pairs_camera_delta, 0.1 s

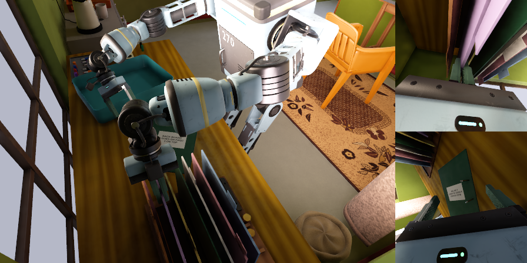R -293 -90 980, 45 87 22, -81 29 51, 110. L -86 159 589, 20 90 39, 92 -31 24, 5. Base. Camera 813, 2 -68 -73

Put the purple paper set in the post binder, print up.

R: position x=+0 y=+0 z=+0 | L: position x=-11 y=-27 z=+4 rotation rx=+0.0 ry=-0.3 rz=-0.3 grip=-5
